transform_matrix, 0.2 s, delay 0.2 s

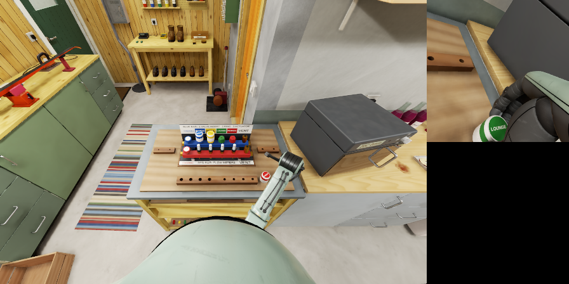R 575 -311 952, 0 0 -100, 74 -67 0, 35, tips 20 28 149, 31 82 150, 8 82 150, -13 48 74. Base. Head 7 49. Camera 108 9 1680, 65 8 -75, 12 -99 0
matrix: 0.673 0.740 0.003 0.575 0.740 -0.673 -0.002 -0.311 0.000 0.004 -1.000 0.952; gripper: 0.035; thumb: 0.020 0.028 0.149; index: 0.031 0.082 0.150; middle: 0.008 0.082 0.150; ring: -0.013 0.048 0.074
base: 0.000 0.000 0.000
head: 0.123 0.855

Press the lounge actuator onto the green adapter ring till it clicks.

matrix: 0.673 0.740 0.002 0.600 0.740 -0.673 -0.002 -0.258 0.000 0.003 -1.000 1.001; gripper: 0.020; thumb: 0.022 0.053 0.142; index: 0.030 0.068 0.147; middle: 0.007 0.069 0.146; ring: -0.013 0.050 0.069
head: 0.121 0.855
